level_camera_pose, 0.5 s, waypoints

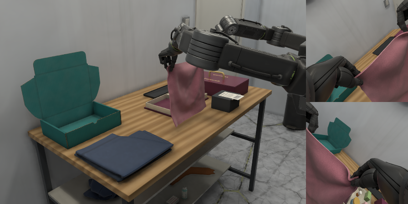R 213 278 1281, -22 97 -4, -86 -18 47, 0, tips 13 33 106, 21 43 106, 7 43 107, -9 36 47, -18 35 43. L 64 280 1107, 0 97 23, 61 18 -77, 0, tips 12 -32 106, 21 -42 105, 5 -44 107, -8 -36 47, -18 -35 43. Base. Camera 1376, -1 36 93, 100 3 0
R553570570478597496414482547000t500500500i500500500m500500500r500500500l500500500 L516570527500597523561518423000t500500500i500500500m500500500r500500500l500500500 B500500500

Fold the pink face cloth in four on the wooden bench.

R554584570483598491413489548000t501521492i497492497m497488493 L516584527506598518562511422000t502480492i497509496m499511495
